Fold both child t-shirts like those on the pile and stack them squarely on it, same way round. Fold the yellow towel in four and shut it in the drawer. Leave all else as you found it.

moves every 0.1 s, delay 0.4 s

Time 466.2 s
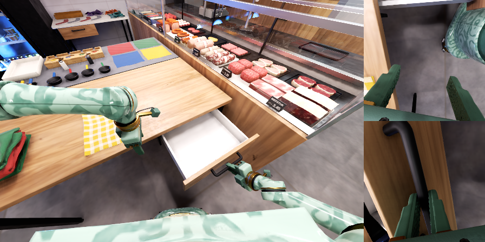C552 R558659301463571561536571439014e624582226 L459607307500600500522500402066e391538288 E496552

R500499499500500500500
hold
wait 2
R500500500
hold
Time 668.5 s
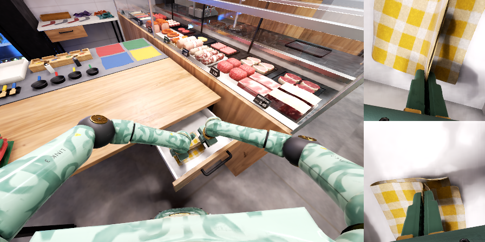C552 R530665340490598518547521414003e590586289 L494663322490598519547521414003e440571297 E496552

R502504496497499499500 L502504496498500498500
R501503496498499499500 L502504496498499498500
R502504496498500498500 L501504496498499499500
R502504496497500498500 L502504496497500499500
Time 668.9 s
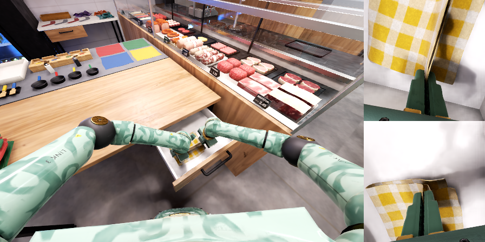C552 R530666339491598517548519414003e589586289 L494665321491598516547518414003e440572296 E496552

R502504497497500498500 L502504496497500498500
R501504497498500498500 L502504496497500498500
R501504497498500499500 L501505497497500498500
R502505497497500499500 L501505497
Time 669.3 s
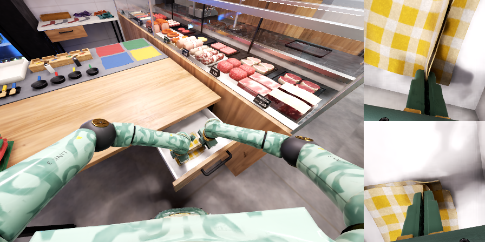C552 R531669337493599513549515414003e588587289 L495667319493599513549515414003e440574296 E496552

R502505497497500499500 L501504497498500499500
R501504497498500498500 L502504497498500499500
R501504497498500498500 L502505497498500498500
R501505498498500499500 L501505498497500498500
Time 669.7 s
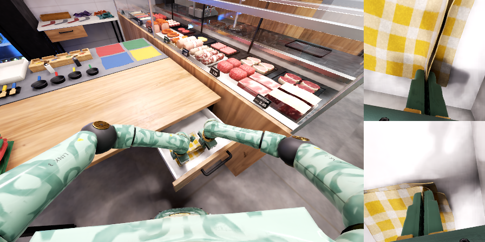C552 R532671336495599509549510413003e586587290 L496669318496600508549509413003e440576295 E496552

R501504498498500499500 L500504499497500499500
hold
R501502499 L500501499
hold
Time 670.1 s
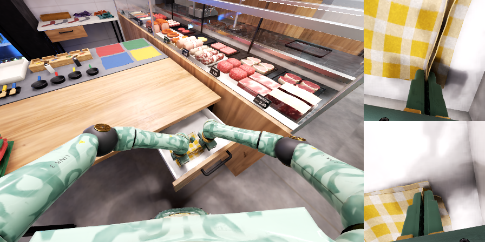C552 R532673335498600505549506413003e584588290 L497671316498600505549506413003e440577294 E496552

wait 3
R501497499 L501497497
R501494499499500500513 L502494494500500500513
R500494499 L502494495
R500496500500500500531 L500497498500500500518
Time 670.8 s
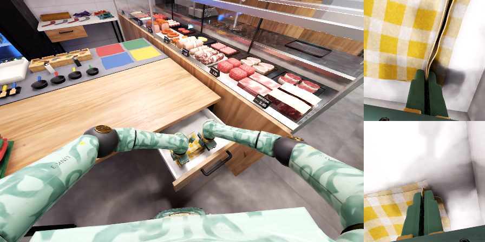C552 R533674335498600504549504413003e584588290 L497672316498600503549503413003e440578293 E496552

R500498500 L500498499
hold
R500497499 L501497500
R500494500 L501494499
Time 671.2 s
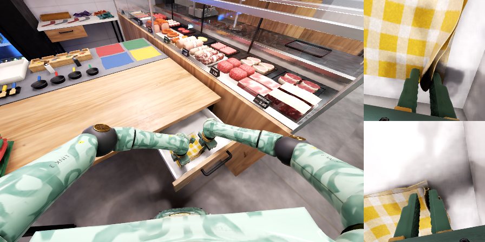C552 R533672335498600503549503413016e584587290 L497670314499600503549503413016e440577294 E496552

R500489500 L500489499e498490505
R500484500 L500484499
R499478501 L499478501
R498474501 L499474502
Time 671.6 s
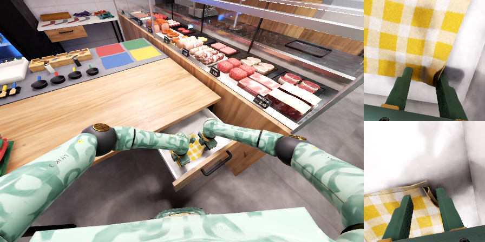C552 R533671335498600503549504413034e585587291 L498670314499600503549503413034e440577294 E496552

R498477501 L499477502
R499482502 L498483503
R499490501 L499490501
R500497500
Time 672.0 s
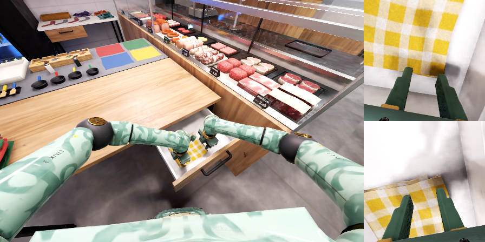C552 R533664335498600503549504413034e587584292 L497663314499600503549503413034e437572297 E496552

hold
L500500500
R500498500 L500499500
R500492499 L499492499
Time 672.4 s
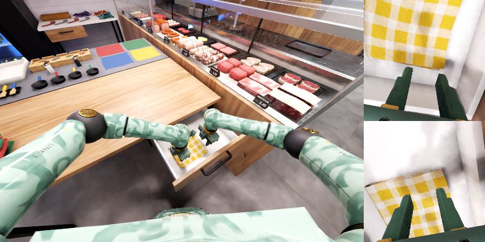C552 R532657336498600503549504413034e589581293 L497655315499600503549503413034e435567299 E496552

R500483499501501500500 L499484499
R501474498501502501500 L497475499
R503468496501502501500 L494467498
R504469494502502501500 L491464498
R504473492502502502500 L489465498501499501500
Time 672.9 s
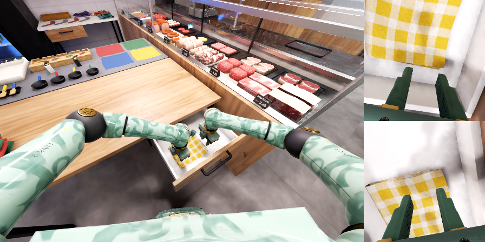C552 R532655335498600503549504413034e590580293 L497654315499600503549503413034e435566299 E496552

R507477488504502503500 L485467499503498503500
R512481482505502504503 L480469500505497504500
R515486477506502504500 L476472502506496504500
R516490474506501504500 L473474503506496505500
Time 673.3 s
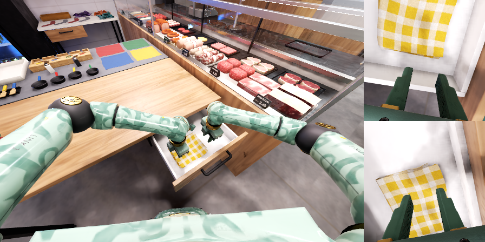C552 R533643334497600506547507412034e596575294 L494641315499600503549504413034e429557302 E496552

R517496473508500505500 L471476505506497505500
R518503473509499506500 L471478506506498504500
R517508472510497506500 L472480507505498504500
R515511472510497505500 L472483508505498504500
